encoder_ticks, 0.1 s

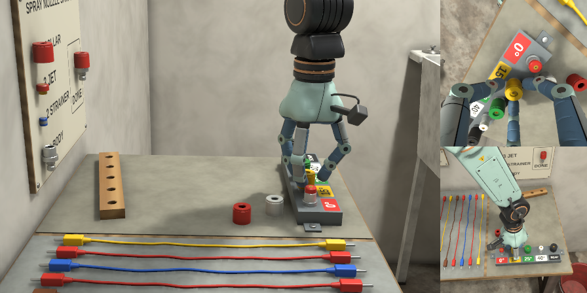R joints 40 25 129 14 21 -70, 263 -241 52, -1 0 -100, 96 29 -1, 32, tips 0 -24 146, 20 12 146, -22 13 145. Torso joints 272. Camera 229 575 373, 19 -92 -33, -98 -21 2
2501,2332,3517,2209,2283,1254,32,0,-24,146,20,12,146,-22,13,145,272

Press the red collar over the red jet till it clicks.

2491,2299,3516,2188,2316,1286,38,0,-27,147,23,13,146,-23,13,146,272
